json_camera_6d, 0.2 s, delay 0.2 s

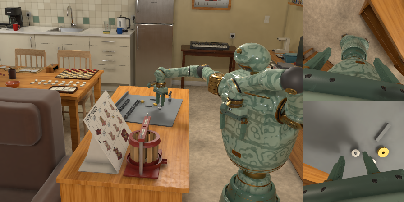R 60 15 2191, -2 94 34, -53 -30 79, 46. L 354 132 1405, -1 94 35, -52 -30 80, 110. Base. Camera 832, 2 -94 -35
{"right": {"position": [0.060, 0.015, 2.191], "rotation": [-0.847, 0.164, -0.506, -0.531, -0.303, 0.791], "gripper": 0.046}, "left": {"position": [0.354, 0.132, 1.405], "rotation": [-0.855, 0.168, -0.490, -0.518, -0.304, 0.800], "gripper": 0.110}, "base": [0.000, 0.000, 0.000]}

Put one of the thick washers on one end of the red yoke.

{"right": {"position": [0.058, 0.020, 2.201], "rotation": [-0.848, 0.165, -0.504, -0.530, -0.308, 0.790], "gripper": 0.046}, "left": {"position": [0.354, 0.131, 1.404], "rotation": [-0.855, 0.169, -0.490, -0.518, -0.304, 0.800], "gripper": 0.110}, "base": [0.000, 0.000, 0.000]}
